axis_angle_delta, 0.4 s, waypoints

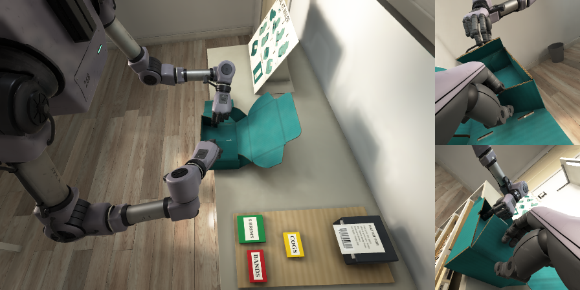R 340 -102 902, 30 29 -91, 22 91 36, 35, tips 15 22 125, 23 70 125, 5 73 125, -11 40 66, -27 38 60. L 355 109 827, -25 -22 -94, 6 97 -24, 0, tips 13 -44 121, 21 -53 126, 5 -44 63, -12 -43 56, -28 -41 51. Base. Camera 389 -488 1559, -3 55 -83, 100 -6 -8

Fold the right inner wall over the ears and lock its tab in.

right position: 0.4 0.8 -1.7; rotation: -0.93 -0.12 0.35 17.8; gripper: 3.9; thumb: 0.0 -0.1 0.0; index: 0.1 0.6 0.1; middle: 0.0 0.0 0.0; ring: 0.0 0.0 0.0; little: 0.0 0.0 0.1
left position: -0.4 0.1 -1.0; rotation: 0.90 0.38 0.21 0.2; thumb: 0.5 -1.9 -0.9; index: -0.2 2.9 -1.6; middle: 0.0 0.0 0.0; ring: 0.0 0.0 0.0; little: 0.0 0.0 0.0
